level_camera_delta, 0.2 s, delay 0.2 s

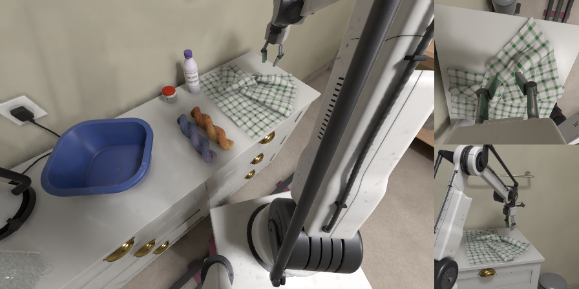R 242 454 720, 6 100 7, 82 -1 -57, 40. Camera 1386, 0 86 52, 100 0 0

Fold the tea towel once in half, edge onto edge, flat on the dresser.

R591513543480498513500
